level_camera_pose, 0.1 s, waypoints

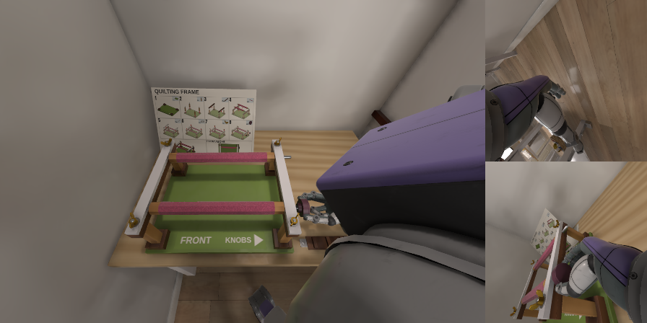R 168 412 185, -100 1 1, 1 26 97, 38, tips 16 19 124, 23 73 126, 5 71 125, -10 43 56. L -11 843 -447, 92 40 -7, 33 -64 69, 96, tips 15 12 123, 21 -106 124, 4 -106 125, -13 -107 122. Base. Head -40 50. Camera 1326, 0 76 65, 100 0 0
R542603296400501501501526597038t500500500i500500500m500500500r500500500 L497711138592540493533436569096t500500500i500500500m500500500r500500500 B500500500 E500500

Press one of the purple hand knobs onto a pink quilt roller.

R542603296400501501501526597024t504542485i498477494m500479491 L498711138592540493533436569096 E505500
